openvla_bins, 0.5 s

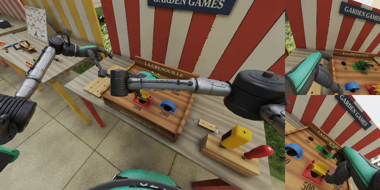R 10 -29 510, 17 48 86, 50 -80 34, 39, tips 15 9 124, 15 84 125, 7 43 74, -10 41 66, -21 39 59. L -206 -187 611, 72 59 35, -31 74 -60, 96, tips 15 13 123, 23 -106 124, 6 -106 126, -10 -40 66, -21 -39 60. Base. Head 8 45. Camera 1333, -1 -65 -76

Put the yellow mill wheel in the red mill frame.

204 128 96 139 110 147 104 128 128 128 128 128 128 128 128 128 128 128 128 128 128 128 128 128 128 128 128 128 255 128 128 128 128 128 128 128 128 128 128 128 128 128 128 128 128 128 128 128 128
